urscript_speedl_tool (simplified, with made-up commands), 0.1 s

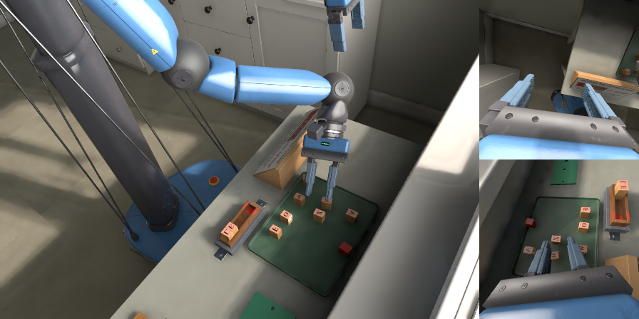R 70 671 458, -24 70 -67, -94 0 33, 34. L 188 508 796, 14 99 -9, -57 1 -82, 94. Base. Camera 737, -12 75 65, 99 16 0

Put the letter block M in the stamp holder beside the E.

right: speedl(in_tool([-0.028, -0.024, 0.005, 0.04, 0.01, -0.02]), a=5)
right: rq_move(163)
left: speedl(in_tool([0.000, 0.000, 0.000, 0.00, 0.00, 0.00]), a=5)
left: rq_move(0)
set_base([0.000, 0.000, 0.00])
